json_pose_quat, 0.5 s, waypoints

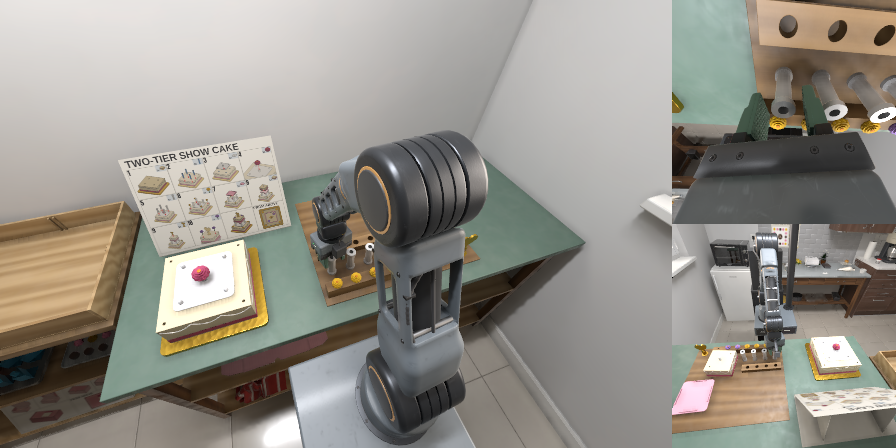R 405 21 82, 0 0 -100, 24 -97 0, 43. Base. Camera 14 141 683, 63 -21 -75, -32 -95 0
{"arm": {"position": [0.405, 0.021, 0.082], "rotation": [0.002, -0.993, -0.122, 0.002], "gripper": 0.043}, "base": [0.000, 0.000, 0.000]}

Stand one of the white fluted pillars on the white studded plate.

{"arm": {"rotation": [0.002, -0.992, -0.126, 0.001], "gripper": 0.019}}
